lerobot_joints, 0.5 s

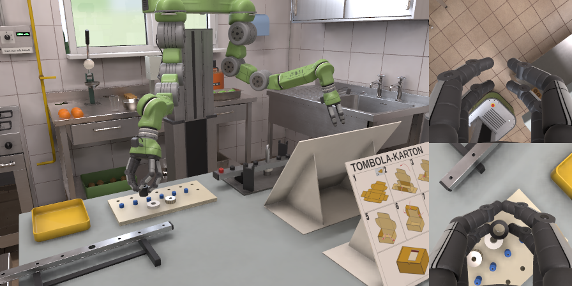R joints 36 9 48 41 151 82 -101, 567 -587 100, 34 -37 -86, -74 -67 -1, 0, tips 18 -4 147, 18 8 147, -18 18 146, -18 -22 147. L joints 24 -18 74 53 138 110 -105, 518 421 139, 24 24 -94, 71 -70 0, 17, tips 18 16 146, 18 -17 147, -18 -16 147, -18 17 147. Torso joints 847. Base. Camera 1503 -952 554, -79 54 -31, 57 82 -1
{"right_j1.pos": 36.5, "right_j2.pos": 9.5, "right_j3.pos": 48.0, "right_j4.pos": 41.3, "right_j5.pos": 150.8, "right_j6.pos": 81.5, "right_j7.pos": -100.9, "right_grip.pos": 0, "right_thumb_x.pos": 18.3, "right_thumb_y.pos": -3.8, "right_thumb_z.pos": 146.6, "right_index_x.pos": 18.4, "right_index_y.pos": 8.5, "right_index_z.pos": 146.8, "right_middle_x.pos": -18.4, "right_middle_y.pos": 17.5, "right_middle_z.pos": 146.3, "right_ring_x.pos": -18.4, "right_ring_y.pos": -21.7, "right_ring_z.pos": 146.6, "left_j1.pos": 23.7, "left_j2.pos": -17.9, "left_j3.pos": 74.1, "left_j4.pos": 52.9, "left_j5.pos": 137.7, "left_j6.pos": 109.8, "left_j7.pos": -105.0, "left_grip.pos": 14, "left_thumb_x.pos": 18.4, "left_thumb_y.pos": 16.3, "left_thumb_z.pos": 146.3, "left_index_x.pos": 18.4, "left_index_y.pos": -17.0, "left_index_z.pos": 146.7, "left_middle_x.pos": -18.4, "left_middle_y.pos": -16.5, "left_middle_z.pos": 146.6, "left_ring_x.pos": -18.4, "left_ring_y.pos": 17.0, "left_ring_z.pos": 147.0, "t1.pos": 847.5, "forward.pos": 0.0, "left.pos": 0.0, "turn_left.pos": 0.0}

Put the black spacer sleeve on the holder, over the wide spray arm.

{"right_j1.pos": 25.5, "right_j2.pos": -9.6, "right_j3.pos": 65.6, "right_j4.pos": 52.5, "right_j5.pos": 142.9, "right_j6.pos": 95.1, "right_j7.pos": -102.1, "right_grip.pos": 0, "right_thumb_x.pos": 18.2, "right_thumb_y.pos": -0.1, "right_thumb_z.pos": 145.2, "right_index_x.pos": 18.4, "right_index_y.pos": 2.9, "right_index_z.pos": 144.5, "right_middle_x.pos": -18.4, "right_middle_y.pos": 12.6, "right_middle_z.pos": 144.7, "right_ring_x.pos": -18.4, "right_ring_y.pos": -16.8, "right_ring_z.pos": 145.6, "left_j1.pos": 23.7, "left_j2.pos": -17.8, "left_j3.pos": 74.1, "left_j4.pos": 52.9, "left_j5.pos": 137.8, "left_j6.pos": 109.8, "left_j7.pos": -105.0, "left_grip.pos": 13, "left_thumb_x.pos": 18.4, "left_thumb_y.pos": 16.1, "left_thumb_z.pos": 146.3, "left_index_x.pos": 18.4, "left_index_y.pos": -17.1, "left_index_z.pos": 146.7, "left_middle_x.pos": -18.4, "left_middle_y.pos": -17.0, "left_middle_z.pos": 146.8, "left_ring_x.pos": -18.4, "left_ring_y.pos": 16.7, "left_ring_z.pos": 146.9, "t1.pos": 847.5, "forward.pos": -0.1, "left.pos": 0.0, "turn_left.pos": 0.0}
